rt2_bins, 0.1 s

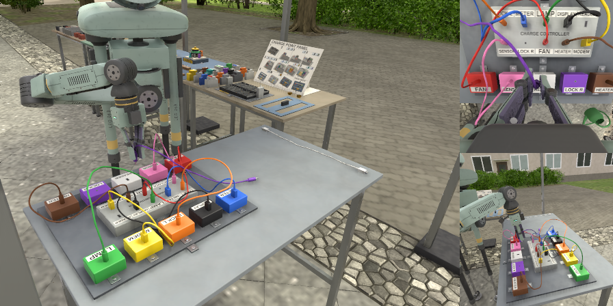R 556 -87 144, 15 5 -99, 35 -94 0, 11. Base. Camera 1501 -171 628, -82 34 -46, 37 93 3

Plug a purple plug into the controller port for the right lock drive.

0 135 134 145 126 132 133 250 128 128 128
